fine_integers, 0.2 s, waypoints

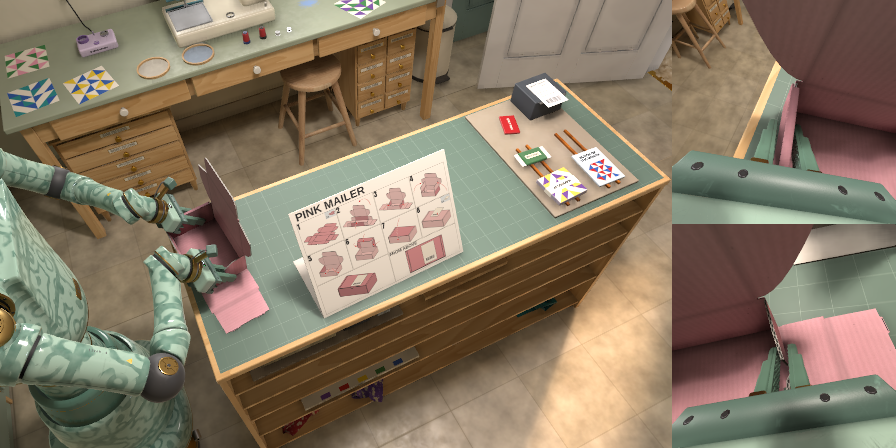R 491 -70 25, 62 5 -78, 10 -100 1, 13. L 477 144 32, 68 6 -74, 9 -100 0, 20. Base. Camera 466 -852 1220, 24 54 -81, 89 -45 -4
49119,-7010,2470,-29391,-1447,-10263,1267,47698,14424,3154,-28970,-1270,-11316,1983,0,0,0

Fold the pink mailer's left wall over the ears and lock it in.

49113,-6983,2177,-29356,-1476,-10349,1267,47700,14567,2009,-28874,-1161,-11577,2479,0,-9,1
